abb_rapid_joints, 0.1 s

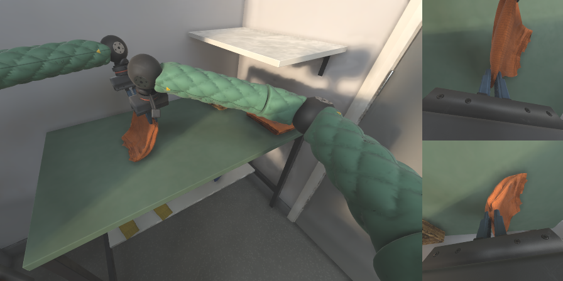R joints 83 8 -75 104 -113 93 49, 683 251 157, 31 20 -93, -66 75 -5, 8. L joints 103 55 -100 94 -68 90 -101, 797 351 157, -15 -20 -97, -66 75 -5, 10. Torso joints 519. Base. Head 3 39. Camera 149 9 508, 77 4 -64, 5 -100 0
T_ROB_R: MoveAbsJ [83.1,7.8,-75.5,103.6,-113.1,93.4,49.4], vmax, fine, tool0;
T_ROB_R: g_MoveTo 8.4;
T_ROB_L: MoveAbsJ [103.5,55.3,-100.3,94.0,-68.4,89.6,-101.2], vmax, fine, tool0;
T_ROB_L: g_MoveTo 9.7;
Set_torso [518.9];
Set_base [0.0,0.0,0.0];
Set_head [2.9,39.0];

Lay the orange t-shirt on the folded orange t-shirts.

T_ROB_R: MoveAbsJ [85.8,7.4,-76.4,104.2,-113.8,95.5,47.8], vmax, fine, tool0;
T_ROB_R: g_MoveTo 4.7;
T_ROB_L: MoveAbsJ [103.7,57.5,-98.3,95.6,-67.4,87.1,-100.5], vmax, fine, tool0;
T_ROB_L: g_MoveTo 6.0;
Set_base [-0.1,0.1,0.0];
